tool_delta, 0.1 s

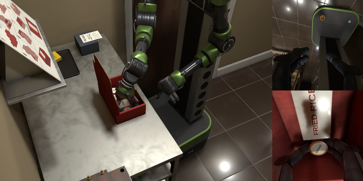R -46 1129 910, 7 99 -13, 90 -1 44, 34, tips 0 -26 145, 12 24 146, -12 27 146. L 198 1294 1140, 35 91 20, -56 3 83, 43, tips 0 31 146, 12 -29 146, -12 -30 147. Base. Camera 2013, 0 74 68, 100 0 0

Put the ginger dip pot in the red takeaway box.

R501500502500500500485t500512496i500490497m500489497 L500500500500500500501t500499499i500499500m500500500 B500500500
